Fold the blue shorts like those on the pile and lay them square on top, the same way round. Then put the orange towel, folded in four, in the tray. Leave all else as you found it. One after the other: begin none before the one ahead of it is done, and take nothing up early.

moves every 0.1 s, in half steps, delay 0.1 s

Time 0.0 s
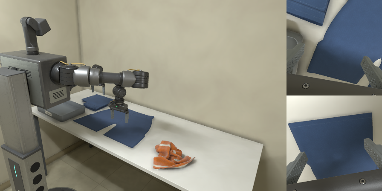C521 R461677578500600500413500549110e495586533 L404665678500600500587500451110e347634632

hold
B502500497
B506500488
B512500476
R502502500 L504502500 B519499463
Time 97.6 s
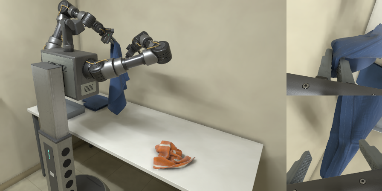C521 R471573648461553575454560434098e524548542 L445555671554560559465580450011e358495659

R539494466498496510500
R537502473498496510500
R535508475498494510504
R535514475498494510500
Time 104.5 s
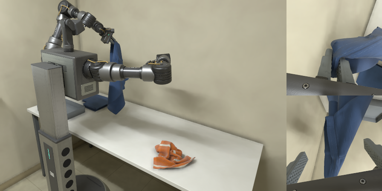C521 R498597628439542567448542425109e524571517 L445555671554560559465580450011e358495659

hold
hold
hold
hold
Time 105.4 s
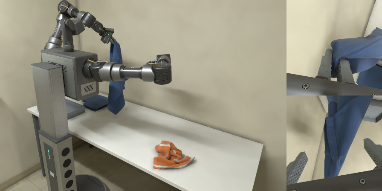C521 R498598628438542566448541425109e524572517 L445555671555560558464580451011e357495660

R498520508496498506500 L500500500500512498500
R498522508496498506493 L498498500500514500500
R500522506496496506500 L498498500500514500500
R500522506496496506497 L498498500500514500500
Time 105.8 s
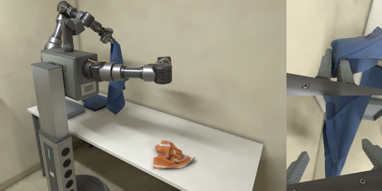C521 R498602630435541564448537423102e525572519 L445555671560560553460580454011e354496664

R498520508496498506500 L498498500500514500500
R498520508496498506500 L500498500500514500500
R498520508496498508500 L500500500500514500500
R498520508496498508495 L498498500500514498500
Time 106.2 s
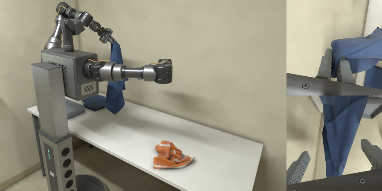C521 R498607631432540561448532421099e526573523 L445555671565560547456580459011e351498670

R496520508496498506500 L498498498500514498500
R498518506496498506500 L498498500500514500500
R498516506496496506500 L498498498500514500500
R498514508496496506495 L500498500500514500500
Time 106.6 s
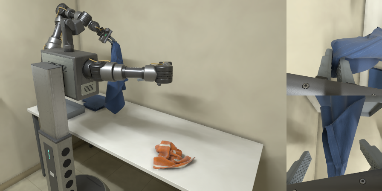C521 R498611633428538558448527419094e527575527 L445555671570560539452580464011e347501676

R496514510496498506500 L500498500500514500500
R496514508496498506500 L500498500500514500500
R496512506496498506500 L498498498500514498500
R496510506496496506496 L498498498500514498500e481510519
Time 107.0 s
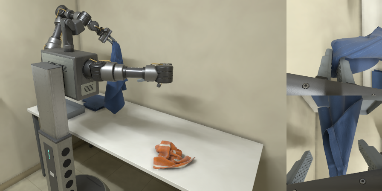C521 R497614635426537556449522417089e528576530 L445555671573560532448580469011e343503682

R496510508496496506500 L498500500500514500500
R496510508496496506500 L498498500500514500500
R496510508496498504500 L500498500498514500500
R496510508496496504495 L500498498498514500500
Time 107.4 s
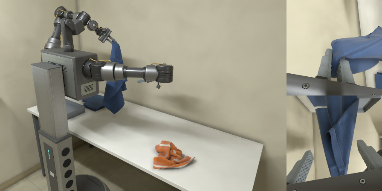C521 R496616636423536553450518415085e529576533 L445555671576560526446580474011e341505685

R494510508496496504500 L498500498500512500500
R494510508494496506500 L498498498500512498500
R494508508 L498498500500514498500
R494508508496496504495 L500498500500514500500
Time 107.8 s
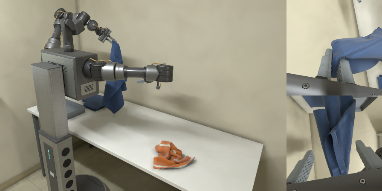C521 R495618638421535550452513413080e529577537 L445554671578560518444580478011e338508689

R494508510496496504500 L500498500500514500500
R494508510496496506500 L500498500500514500500
R492506508496496506500 L498500500500514500500
R492506508496496504496 L498498500500514500500
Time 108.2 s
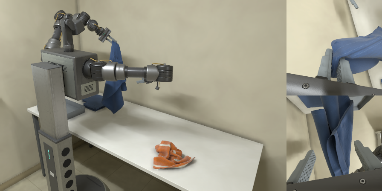C521 R494620640418533546454509412075e530578542 L445555671579560510442580485011e336513694

R492506510496496504500 L498498498498514498500
R492506510496496504500 L498498500498514498500
R492506510494496504500 L500500500500514500500
R492504508494498504496 L500498500500514500500
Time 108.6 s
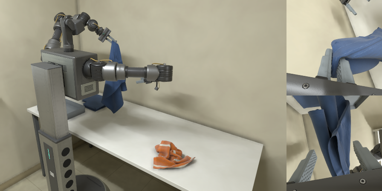C521 R492621642416532543456505410071e530579546 L445554671580559502441580490011e334516697

R492502508496498504500 L500498498500512500500
R494500506498498504500 L498498498500510500500
R494500506498498504500 L498498498500508500500
R496502504498498502500 L498498500500506500500
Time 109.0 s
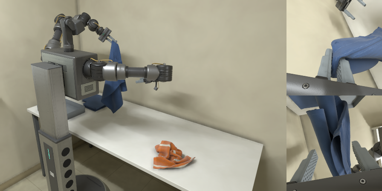C521 R491621643414531541457501410067e530579549 L445555671580560496440580495011e333519700

L500498500500504500500
hold
hold
hold
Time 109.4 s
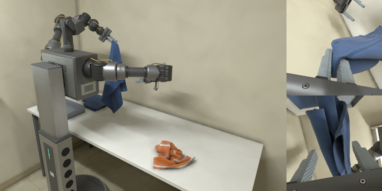C521 R491622644414531540458500409067e530580550 L445555671580560494440580497011e333520700

L498498498
hold
hold
L498498498
L498498498
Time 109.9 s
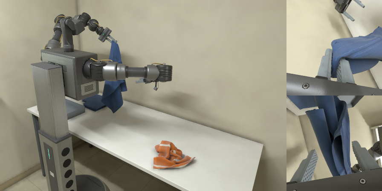C521 R491622644414531540458500409067e530580550 L445555671580560494440580497011e333520700

hold
hold
hold
hold
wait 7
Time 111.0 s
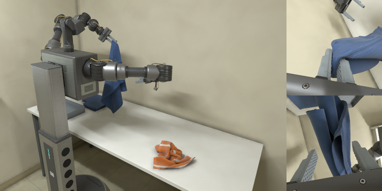C521 R491622644414531540458500409067e530580550 L445555671580560494440580497011e333520700

hold
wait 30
R492496500
R484492501498502498500
R476488503496504494500
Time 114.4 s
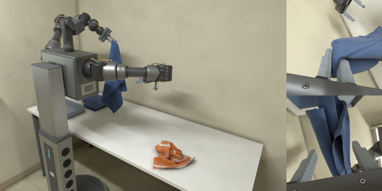C521 R489621644414532540458500409067e530580550 L445555671580560494440580497011e333520700

R468484505496504492500
R464486505496504490500e500482496
R462490506494506490500e500482498
R462492508494506490500e500482502 L498498500e496496498
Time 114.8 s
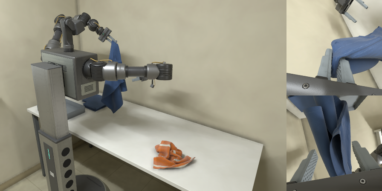C521 R483619645417538542455500411067e530577549 L445555671580560494440580497011e333520700

R462494510494506490500 Le496494498
R463498513496506490500
R463502515496506490500
R463504517496504492500
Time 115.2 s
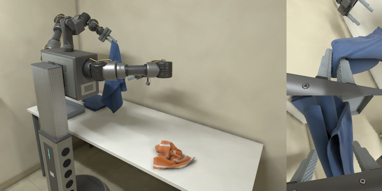C521 R475618648423546544451500413067e530574551 L445554671580560494440580497011e332519700

R463508517
R465516517498502498500
R465522517498502498500
R467522517498502496500
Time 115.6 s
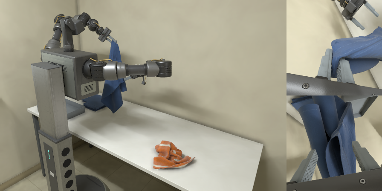C521 R468621652425549544449500414067e530575557 L445555671580560494440580497011e332519700

R465522517
R465520517
R465520519
R471518519e497506530
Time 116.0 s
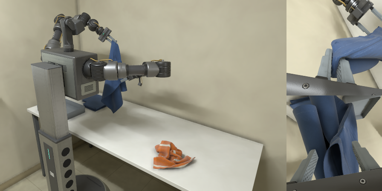C521 R461626656425550544449500414067e529577563 L445555671580560494440580497011e332519700

R473518515
R480514511
R486510507
R494502506
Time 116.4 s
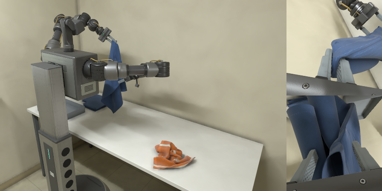C521 R456629658425550544449500414067e528578567 L445555671580560494440580497011e332519700

hold
R498500498
hold
hold
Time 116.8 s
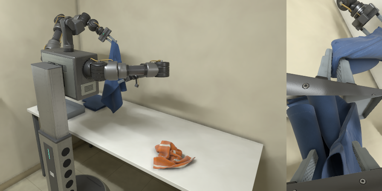C521 R456629659425550544449500414067e528579568 L445555671580560494440580497011e332519700

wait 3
R498500498500500500477
R498500498500500500460
R498498496500500500460
R496498496500500500460
R496500496500500500461
